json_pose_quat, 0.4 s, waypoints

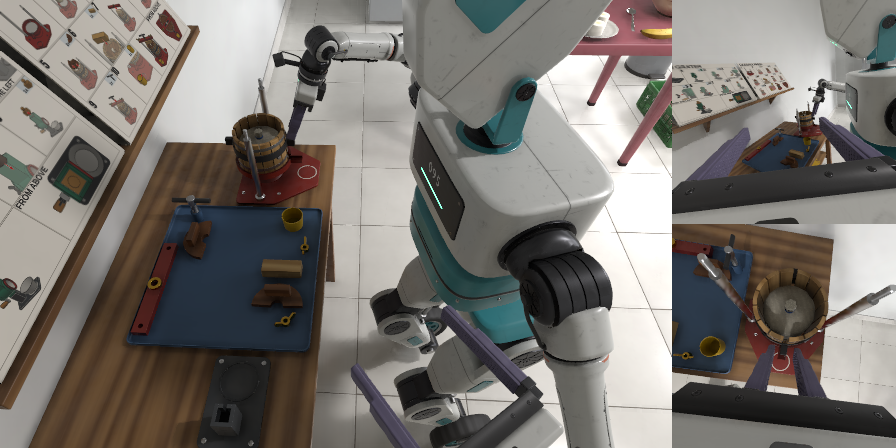R 336 -471 167, 34 -9 -94, -27 -96 -1, 34. L 290 280 416, 35 -93 -7, -94 -35 -3, 128. Base. Camera 410 475 918, -12 -62 -78, -98 22 -2
{"right": {"position": [0.336, -0.471, 0.167], "rotation": [0.021, 0.975, -0.135, 0.176], "gripper": 0.034}, "left": {"position": [0.290, 0.280, 0.416], "rotation": [0.379, 0.594, -0.426, 0.567], "gripper": 0.128}, "base": [0.000, 0.000, 0.000]}

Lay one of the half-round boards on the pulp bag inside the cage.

{"right": {"position": [0.336, -0.471, 0.170], "rotation": [0.021, 0.975, -0.135, 0.175]}, "left": {"rotation": [0.378, 0.595, -0.426, 0.568]}}
